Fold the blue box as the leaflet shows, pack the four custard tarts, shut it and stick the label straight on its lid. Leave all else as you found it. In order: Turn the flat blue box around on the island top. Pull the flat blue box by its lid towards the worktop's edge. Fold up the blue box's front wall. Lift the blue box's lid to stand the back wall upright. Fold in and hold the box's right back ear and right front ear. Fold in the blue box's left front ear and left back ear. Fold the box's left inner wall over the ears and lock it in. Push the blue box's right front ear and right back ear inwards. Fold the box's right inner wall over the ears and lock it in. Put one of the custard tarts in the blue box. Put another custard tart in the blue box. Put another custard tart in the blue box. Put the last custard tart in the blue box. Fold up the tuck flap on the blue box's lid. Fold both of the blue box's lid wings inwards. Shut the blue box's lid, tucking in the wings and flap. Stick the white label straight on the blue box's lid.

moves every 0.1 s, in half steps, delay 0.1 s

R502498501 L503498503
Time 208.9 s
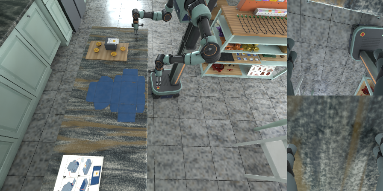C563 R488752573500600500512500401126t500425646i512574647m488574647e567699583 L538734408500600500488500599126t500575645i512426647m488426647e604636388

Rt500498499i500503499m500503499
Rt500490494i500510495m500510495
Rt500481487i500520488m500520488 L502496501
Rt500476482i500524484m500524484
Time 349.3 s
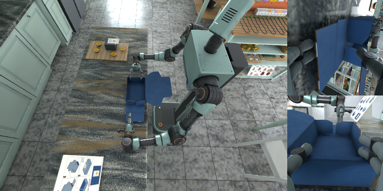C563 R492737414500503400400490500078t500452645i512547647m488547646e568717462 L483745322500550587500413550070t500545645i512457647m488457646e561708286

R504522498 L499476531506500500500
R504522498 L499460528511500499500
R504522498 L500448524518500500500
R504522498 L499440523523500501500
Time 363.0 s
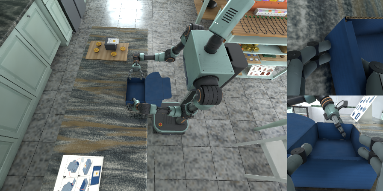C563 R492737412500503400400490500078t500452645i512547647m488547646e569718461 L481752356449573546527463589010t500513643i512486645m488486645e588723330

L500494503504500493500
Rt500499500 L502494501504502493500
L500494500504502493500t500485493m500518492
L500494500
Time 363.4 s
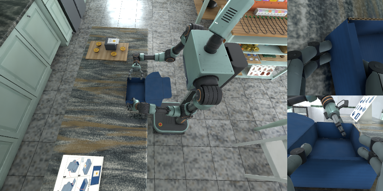C563 R492737412500503400400490500078t500452645i512547647m488546646e569718461 L481751356452575545525462589008t500512643i512487645m488487645e587723330

Rt500499501m500498501 L500494500503502497500
L500496500504504498500
L500498497514510499500
L500500494526516501500
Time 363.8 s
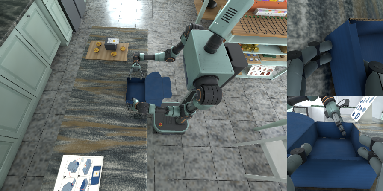C563 R492737413500503400400490500078t500452646i512547647m488547647e569718462 L481750356454576545524462589008t500513643i512488645m488487645e585723329

L499500492531518501500
Rm500498500 L498496490533518502500
L499494492524514502500
Rt500500499 L500494494515510505500
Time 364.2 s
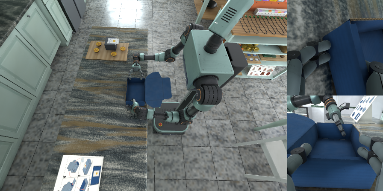C563 R492737412500502400400490500078t500451646i512547647m488546647e569718461 L481751355459569560531449580014t500516644i512485645m488484645e583723318

L501494498502502504500
Rt500501499 L502494504492496503500
L503494508486492501500
Rm500499499 L502496510484492500500
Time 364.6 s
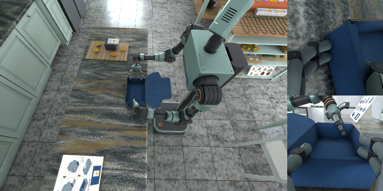C563 R492737412499502400400490500078t500451645i512547647m488546647e569718461 L481751355457572555528453584011t500514644i512487645m488486645e584723321

L501498508490494499500
hold
Rm500499500
hold
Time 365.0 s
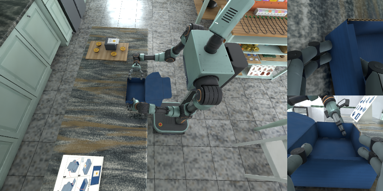C563 R492737412500503400400490500077t500452645i512547647m488547646e569718461 L481750355454576545524462589008t500512643i512487645m488487645e585723329

Rt500500501 Lt500488495i500513494m500513494
L499504504505502507500t500496498i500504498m500505498
Rm500499501 L498506506504502514500t500501500i500499500m500499500
L498508506503502518500t500502500i500498500m500498500
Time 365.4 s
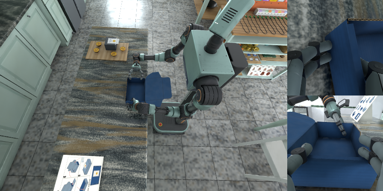C563 R492737412500503400400490500077t500452646i512547647m488547646e569718461 L481750355453575546525461589008t500513643i512487645m488487645e586723328

Rt500499500 L496508507503502518500
L495510506502502513500
Rm500497500 L496512505501500508500
Rt500499499 L497514503i500502500
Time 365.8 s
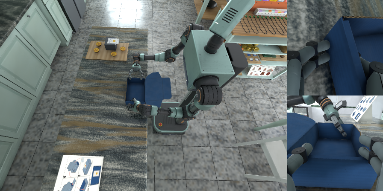C563 R492737412500503400400490500078t500453646i512547647m488548647e569718461 L481751356445568548531463588014t500515643i512484645m488484645e591723328

L499516504
Rt500498499 L499520504
Rm500497500 L499522504i500503499m500502500
R502524507 L499524504
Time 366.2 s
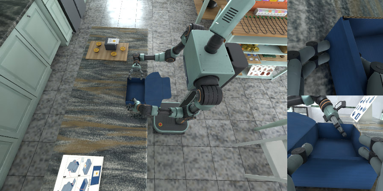C563 R492737412500503400400490500077t500453645i512547647m488548647e569718461 L481752356444567548531463588015t500516643i512484645m488484645e591723328

Rm500496500 L499526504t500498499
L499526504
Rt500497500 Lt500497499
Lt500502502i500498502m500498502
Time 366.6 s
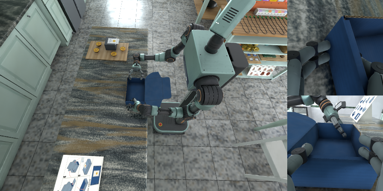C563 R492737412499503400400490500077t500453645i512547647m488548647e569718461 L480752356444568547530463588015t500516643i512485645m488484645e591723328

L499524504502502501500t500499501i500500501m500500501
Rm500496500 Lt500495499i500503499m500503499
Li500504499m500503499
Rt500497500 Lt500496499i500502500m500502500
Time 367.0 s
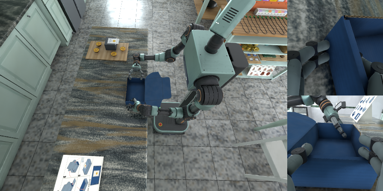C563 R492737412499503400400490500077t500453645i512547647m488548647e569718461 L480752356444567548530463588017t500518644i512484645m488484645e591723328

Rm500496500 L500528503t500498500
L500530503
L500532503m500501500
L500536503t500498500i500501500
